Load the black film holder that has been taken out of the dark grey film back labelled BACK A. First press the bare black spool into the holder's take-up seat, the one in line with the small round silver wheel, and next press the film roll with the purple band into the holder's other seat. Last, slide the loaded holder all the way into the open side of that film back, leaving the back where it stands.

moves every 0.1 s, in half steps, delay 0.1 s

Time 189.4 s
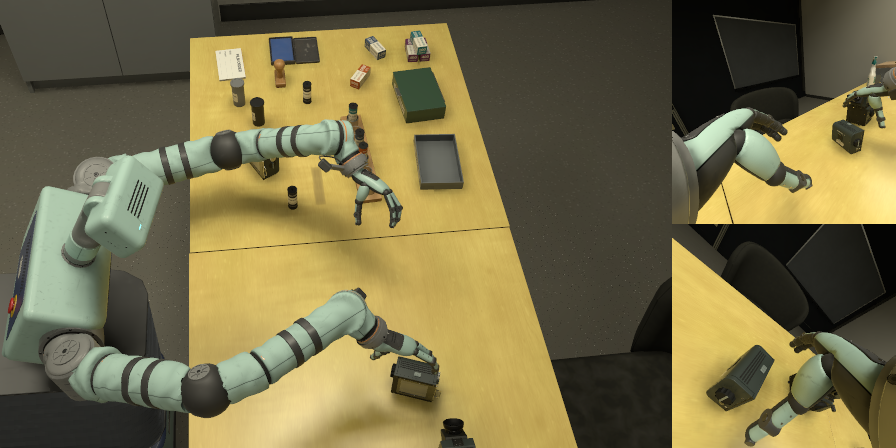C553 R539849424518598492595480476081t513477597i517601597m504602598e446807385 L529833501501574432404521521062t513498605i517424606m503424605e443837556

R426454474493498474500
R435460477495500478500
R451468481496500484500
R466478489497500490500
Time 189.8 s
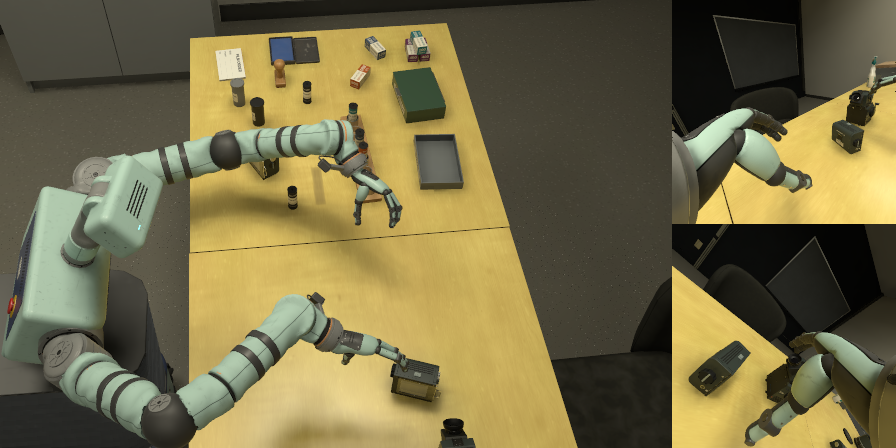C553 R524839418537592488590461478081t513477597i517601597m504602598e435803372 L529833501501574432405521521062t513498605i517424606m503424605e443838556

R481488494499500494500
hold
hold
hold
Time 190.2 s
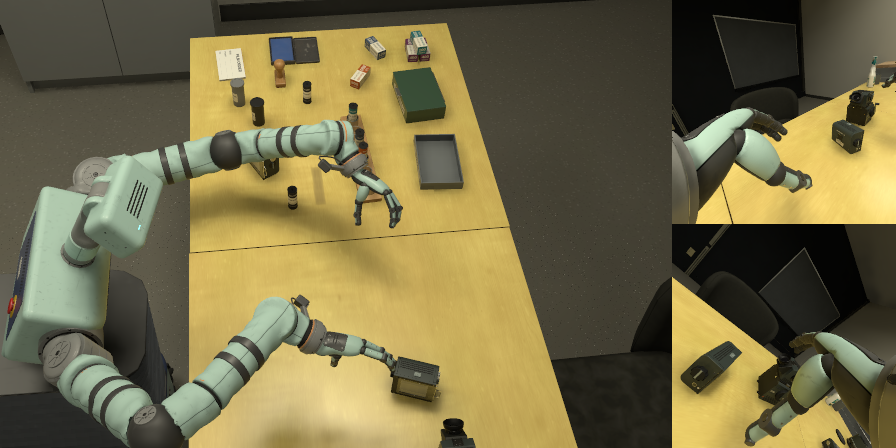C553 R521838417541590487588457479081t513477597i517601597m504602598e433803370 L529833501501574432404521521062t513498605i517424606m503424605e443838556

hold
R498496501
R500496500
hold
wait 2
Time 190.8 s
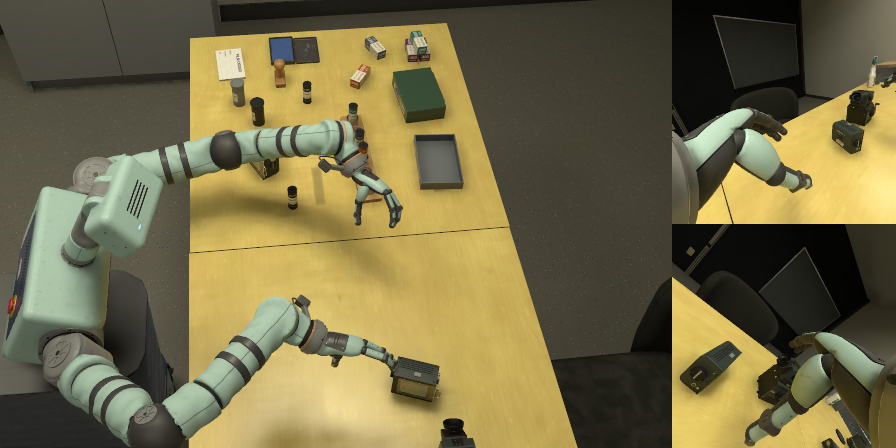C553 R522838417541591487588458479081t513477597i517601597m504602598e433803370 L529833501501574432404521521062t513498605i517424606m503424605e443838556

hold
hold
hold
hold
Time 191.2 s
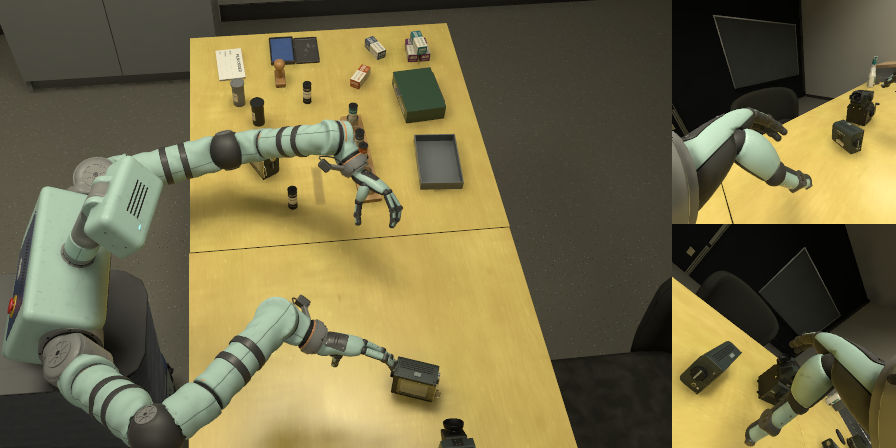C553 R522838417541590487588458479081t513477597i517601597m504602598e433803370 L529833501501574432404521521062t513498605i517424606m503424605e443838556

hold
hold
hold
hold
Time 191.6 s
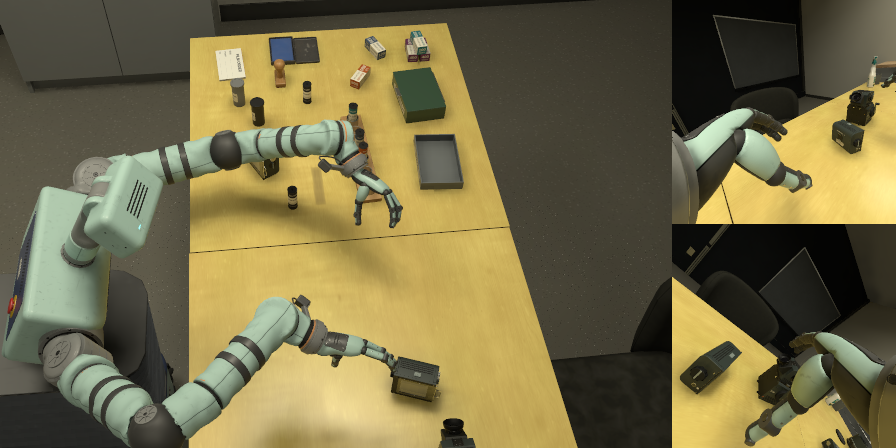C553 R522838417541591487588458479081t513477597i517601597m504602598e433803370 L529833501501574432404521521062t513498605i517424606m503424605e443838556

done
